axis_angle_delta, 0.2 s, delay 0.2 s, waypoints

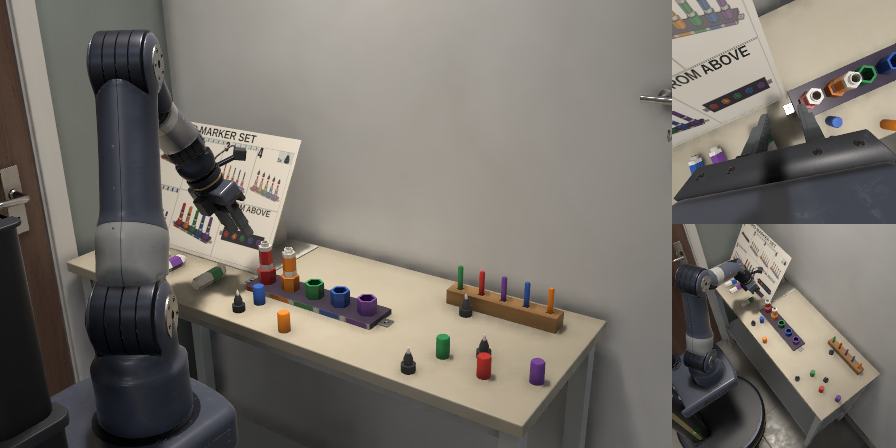R 485 189 120, 42 -16 -89, -15 -98 11, 41. Base. Camera -555 -839 693, 74 56 -37, 59 -81 -3

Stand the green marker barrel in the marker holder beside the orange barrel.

position: -0.5 3.6 -0.9; rotation: 0.25 0.92 0.31 17.7
base: 0.0 0.0 -0.1
